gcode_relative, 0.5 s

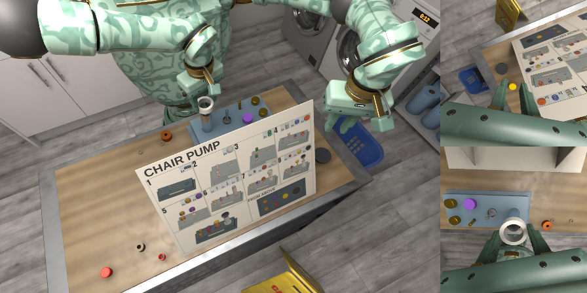R 325 -2 192, 0 0 -100, 26 -96 0, 50. L 571 233 255, 0 -1 -100, -55 -84 1, 24. Base. Camera 754 -124 729, -45 17 -87, 40 92 -3

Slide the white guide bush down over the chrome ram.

T1 G91 G1 X-0.1 Y0.6 Z-11.1 A0.0 B0.0 C0.0 S46.2
